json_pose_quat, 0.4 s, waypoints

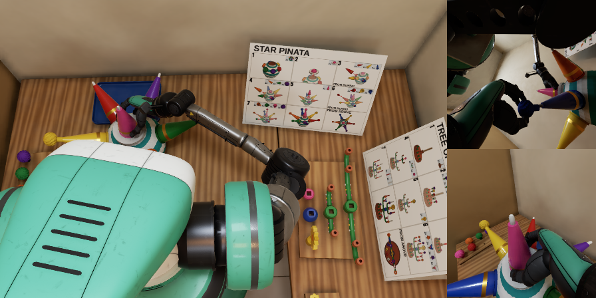R 410 119 215, -38 54 -75, 82 58 0, 48, tips 15 14 124, 24 75 125, 6 77 125, -10 43 56, -22 42 50. L 168 215 198, 99 11 11, 0 73 -68, 28, tips 11 -25 124, 24 -69 125, 5 -67 125, -10 -43 56, -22 -42 51. Base. Camera -131 -160 1312, 38 0 -92, -2 -100 0
{"right": {"position": [0.410, 0.119, 0.215], "rotation": [0.315, -0.431, -0.830, -0.163], "gripper": 0.048, "thumb": [0.015, 0.014, 0.124], "index": [0.024, 0.075, 0.125], "middle": [0.006, 0.077, 0.125], "ring": [-0.010, 0.043, 0.056], "little": [-0.022, 0.042, 0.050]}, "left": {"position": [0.168, 0.215, 0.198], "rotation": [0.706, -0.278, 0.607, -0.236], "gripper": 0.028, "thumb": [0.011, -0.025, 0.124], "index": [0.024, -0.069, 0.125], "middle": [0.005, -0.067, 0.125], "ring": [-0.010, -0.043, 0.056], "little": [-0.022, -0.042, 0.051]}, "base": [0.000, 0.000, 0.000]}

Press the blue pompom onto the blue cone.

{"right": {"position": [0.410, 0.119, 0.210], "rotation": [0.314, -0.431, -0.830, -0.163], "gripper": 0.033, "thumb": [0.013, 0.040, 0.119], "index": [0.022, 0.063, 0.123], "middle": [0.007, 0.066, 0.123]}, "left": {"position": [0.172, 0.213, 0.196], "rotation": [0.706, -0.278, 0.608, -0.236], "gripper": 0.013, "thumb": [0.015, -0.047, 0.117], "index": [0.023, -0.059, 0.122], "middle": [0.006, -0.056, 0.121], "little": [-0.021, -0.042, 0.051]}, "base": [0.000, 0.000, 0.001]}
